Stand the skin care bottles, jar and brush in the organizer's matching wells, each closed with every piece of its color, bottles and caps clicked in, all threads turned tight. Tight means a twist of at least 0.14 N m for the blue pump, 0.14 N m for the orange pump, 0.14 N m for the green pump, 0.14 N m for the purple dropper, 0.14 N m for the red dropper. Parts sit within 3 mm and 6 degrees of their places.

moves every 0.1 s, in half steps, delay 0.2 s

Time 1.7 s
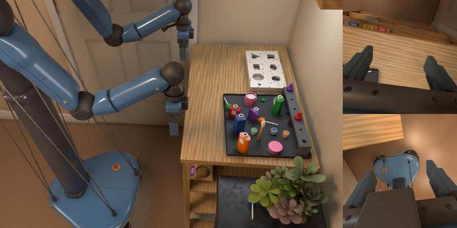C545 R501696432500600500490500400094e425661423 L510696544500600500510500600094e435662532

hold
R492506496 L500500508500492498500
R482516489500502500500 L499504520498480496489
R463530478500506502500 L498506536496458494500
R441546468500508504500 L500508550492432490478
R422556461500508504500 L500508554489412488500
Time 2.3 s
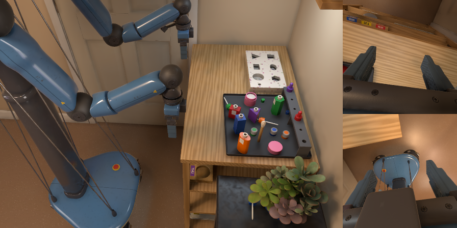C545 R497700430499600500488500401094e421663422 L510697548503600499492502600083e434662533

R404562456500510504500 L500508552487404487474
R390562455500512504500 L500506548483400487500
R384558459500512504500 L502506546479398487478
R379550465498512506500 L502506544474400489500
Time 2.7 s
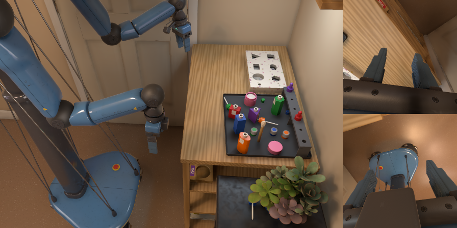C545 R479712422496600500482500402094e406667420 L511699559513599495436513576043e431663536

R375542471498514506500 L502506542472402491500
R371534477500514506500 L502506544468402493500
R369526482500514506500 L502506544464402494500
R366518490500514506500 L500506546460404494500
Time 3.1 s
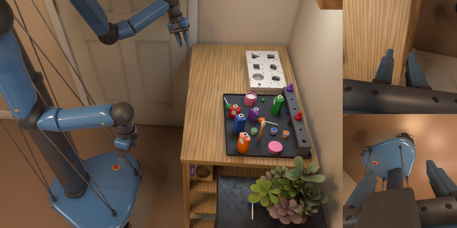C545 R452723415493600501472498404094e380668419 L511700568527596490404527506025e427664539

R366508496500512506500 L500508548458406494500
R378500503500512506500 L502508550458410498500
R394494506500512504500 L502508554458418498500
R420492507502508504500 L502506550466436499500
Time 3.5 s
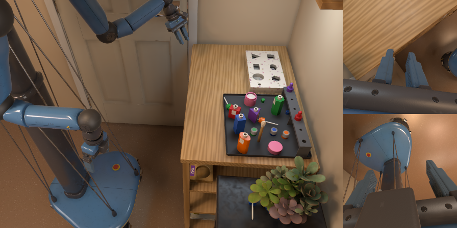C545 R419725414488599502461497408094e348658426 L512702580540590484434517426025e424664544

R448492506502506504500 L500506540476458499500
R474496503500504502500 L501504524488478499500
R492498502
R498500500 L500498500500498500500
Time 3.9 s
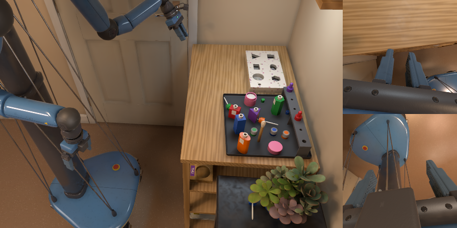C545 R406724415487599504457497410094e339652432 L512704589547586482463501407025e424663547

R500500498
hold
B500501497
B501504491
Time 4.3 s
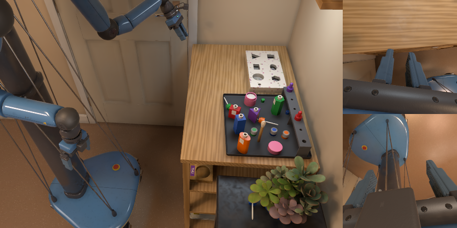C545 R406724415486599503457497410094e337651432 L512703589547586482465500406025e424663547

B502508482
B503511472
B504515463
L502502502 B505518456
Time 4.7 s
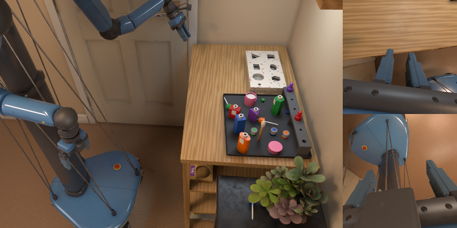C545 R404724416487599504452497412094e336651437 L519703584546586480460500408025e429663548

B505521449
B506523442
B507526436
B508527431
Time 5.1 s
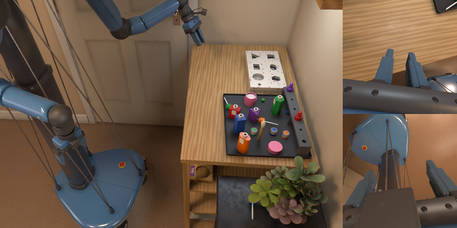C545 R398724421487599506439497421094e334651452 L538703570543586473446500416025e444663547

B509529426
B509530424
B509531422
B509531421
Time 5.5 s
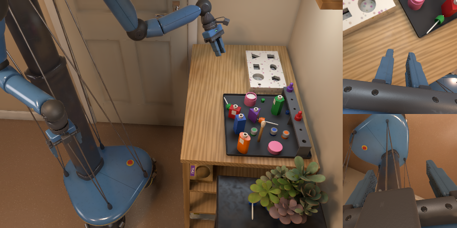C545 R391724429489599508424497435094e335651468 L558703547536586465431500428025e458663544

B510531422
B509531423
B509530426
B508528429
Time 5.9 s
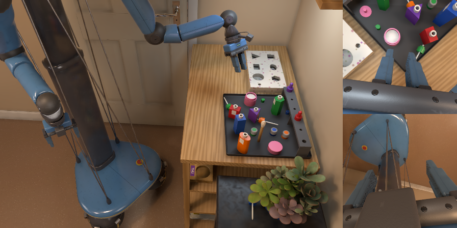C545 R386724441492599511409497458094e343651497 L578703509525586457414500449025e484663532

B508526434
B507524439
B506522445
B505519452
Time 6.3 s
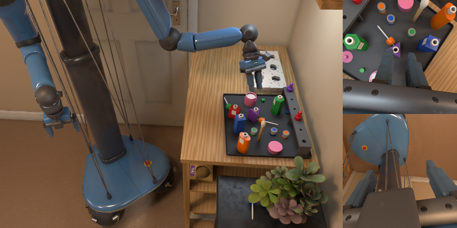C545 R384724449494599512403497475094e351651510 L585704481517586453406500466025e495663522

B504515461
B503512469
B502509477
B501506486
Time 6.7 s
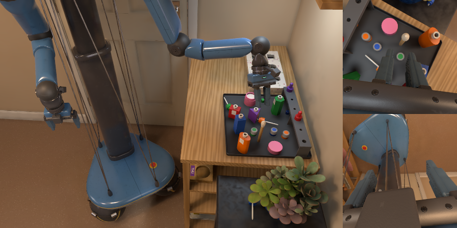C545 R383724456496599513401497489094e360651522 L587704459510586451402500480025e504663512

hold
hold
hold
hold
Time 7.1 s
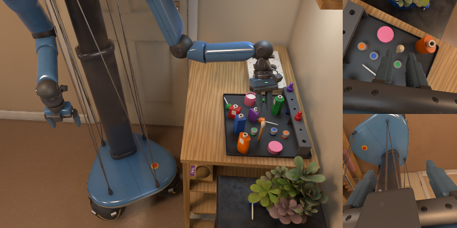C545 R383724458496599513400497493094e363651525 L587704453508586450401500483025e507663508

hold
hold
L500516506
L495534512
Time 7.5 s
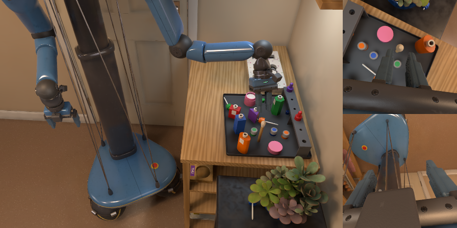C545 R383724458496599513400497492094e363651525 L587703453509586450401500483025e507663508

L496552510
L498560502
L500550492
L501534486
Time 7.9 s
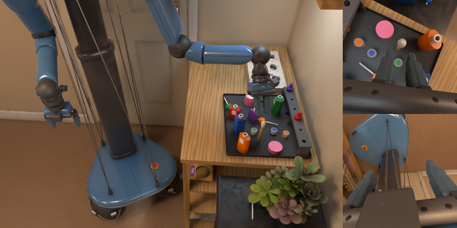C545 R383724458496599513400497492094e363651525 L587712455508586450401500483025e506663509

L500516490
hold
hold
hold
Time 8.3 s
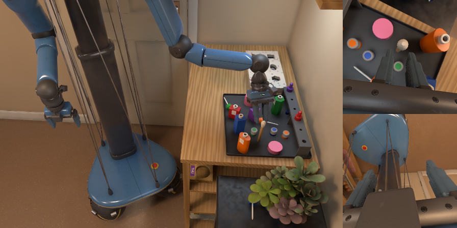C545 R383724458496599513400497492094e363651525 L587719453508586450401500483025e506663508

L500500500
L502506496
L502516490502502500500
L503526486
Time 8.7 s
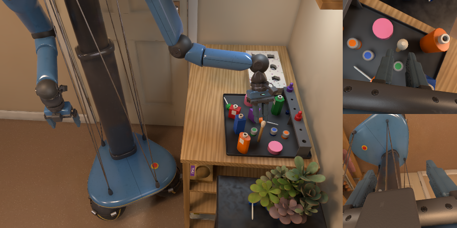C545 R383724458496599513400497492094e363651525 L587719453509586450401500483025e506663508

L503532484
L503532482
L503528484
L501524486
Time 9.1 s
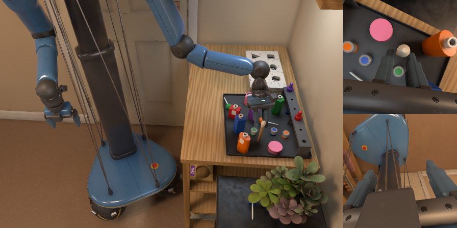C545 R383724458496599513400497492094e363651525 L587726449508587451401500484025e509662506

L503520488
L502514492500500500483
hold
hold
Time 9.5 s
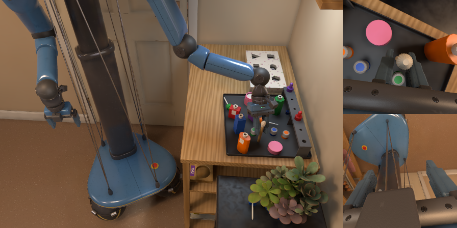C545 R383724458496599513400497492094e363651525 L588730447508587451401500484025e511661505

hold
hold
hold
L500492500
L500480500
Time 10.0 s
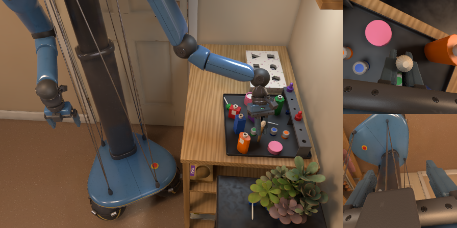C545 R383724458496599513400497492094e363651525 L588731447508587451401500484015e511660505

L500462502500496500500
L502440508500492500500
L505428524500486500500
L510426546500480500500
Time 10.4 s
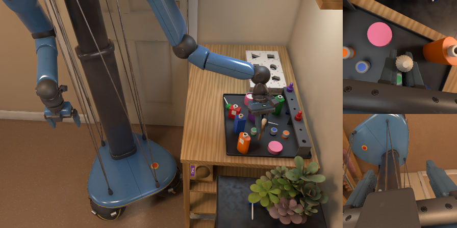C545 R383724458496599513400497492094e363651525 L588724447509587451402500482015e509662506

L515436575500472500500
L520450601500466500500
L523466615500460500500
L525482623500454500500
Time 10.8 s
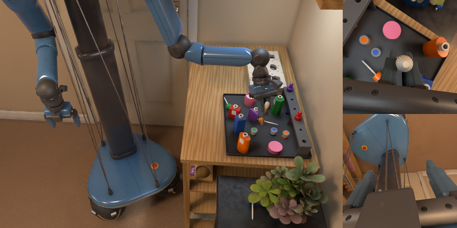C545 R383724458496599513400497492094e363651525 L591709460518587454407501464015e503664511

L527492627500452500500
L527498629500450500500
L525502629502450500500
L525506629502454500500
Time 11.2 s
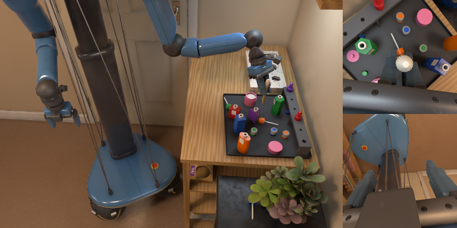C545 R383724458496599513400497492094e363651525 L596705484531586460421500438015e499666516

L525514629502458500500
L523522625500460500500
L519536609500468500500
L515550581502476500500
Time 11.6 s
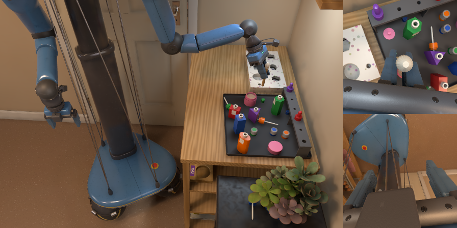C545 R383724458496599513400497492094e363651525 L602707516543587475451500413015e498666522

L508552548502486500500
L503544520502494500500
L502528504
hold
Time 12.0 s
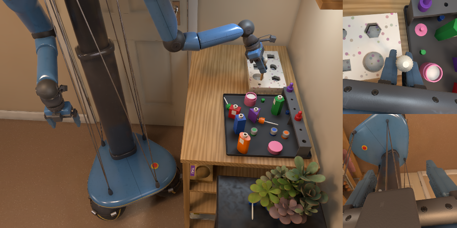C545 R383724458496599513400497492094e363651525 L605716531546587482465500406015e500665524

hold
hold
L498500500
hold
hold
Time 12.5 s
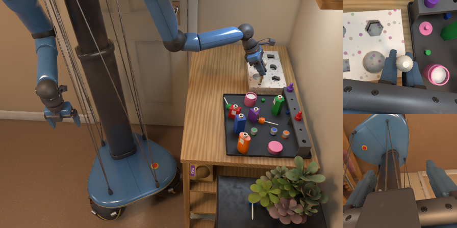C545 R383724458496599513400497492094e363651525 L605720532547587483465500406015e500665524

hold
hold
L498508500500498498500
L498518500
L498522500500498500500
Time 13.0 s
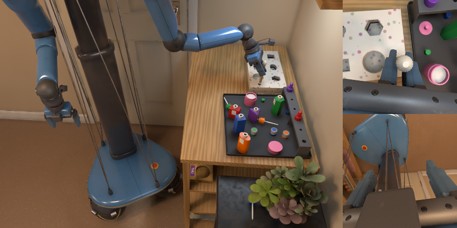C545 R383724458496599513400497492094e363651525 L605720532547587483466500406015e500665524

L498520500
L500520500
L500522500
L500520500
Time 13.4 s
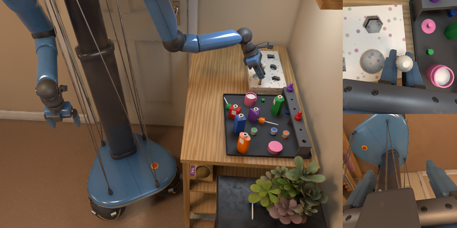C545 R383724458496599513400497492094e363651525 L604725532547587484467500406015e499666524

L500518500
L500510500
hold
hold
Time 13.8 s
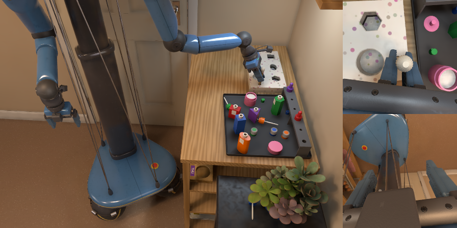C545 R383724458496599513400497492094e363651525 L605729531547587484467501406015e500665524

L498502500500500500510
L500502500500500500505
L500502500500500502500
hold
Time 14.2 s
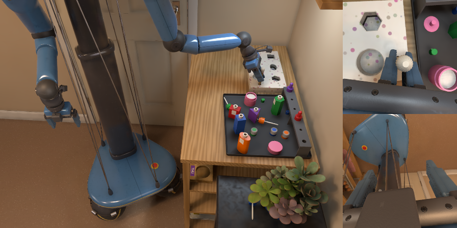C545 R383724458496599513400497492094e363651525 L605729532548586484467501406015e500665524

hold
hold
L494496502
L482488505
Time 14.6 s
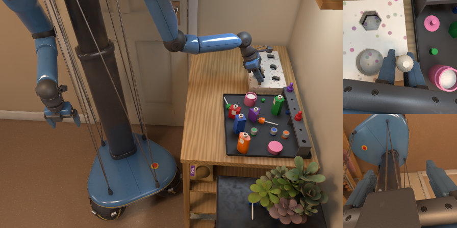C545 R383724458496599513400497492094e363651525 L605729531547587484467500406020e500665524

L466480507502504500500
L452472506504510502500
L442470488510526504511
L438470453520548509500
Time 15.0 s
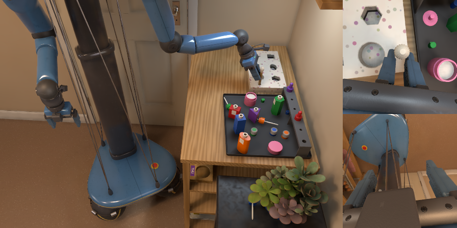C545 R383724458496599513400497492094e363651525 L599726533546587484464501407020e496666523

L441476427525570513529
L447482418525586517500
L452486414521594517518
L456488414517598515500
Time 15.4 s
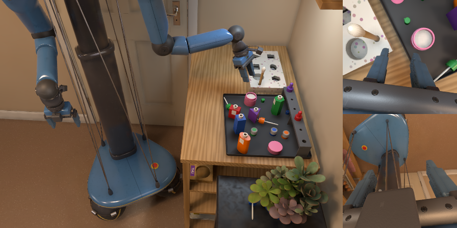C545 R383724458496599513400497492094e363651525 L586720522532593481429510430048e488668521

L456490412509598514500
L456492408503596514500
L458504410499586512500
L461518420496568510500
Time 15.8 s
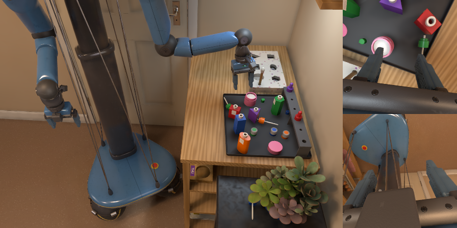C545 R383724458496599513400497492094e363651525 L575718503506597478400506497059e491667519

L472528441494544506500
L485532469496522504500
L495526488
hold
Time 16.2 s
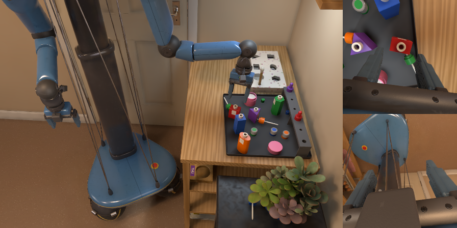C545 R383724458496599513400497492094e363651525 L568722488490597477409501541059e495667516

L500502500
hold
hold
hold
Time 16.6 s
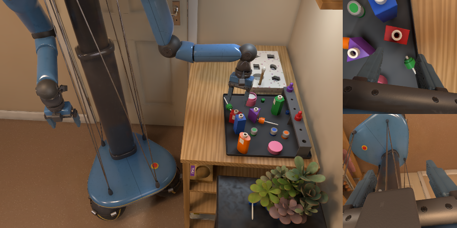C545 R383724458496599513400497492094e363651525 L567725487489597476409500542059e495667515

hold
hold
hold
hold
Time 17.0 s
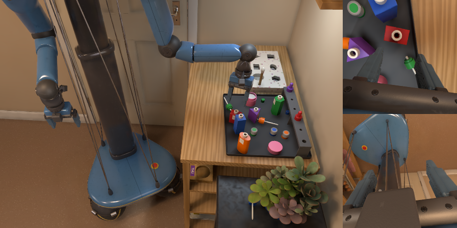C545 R383724458496599513400497492094e363651525 L567725487489597476409500542059e495667515

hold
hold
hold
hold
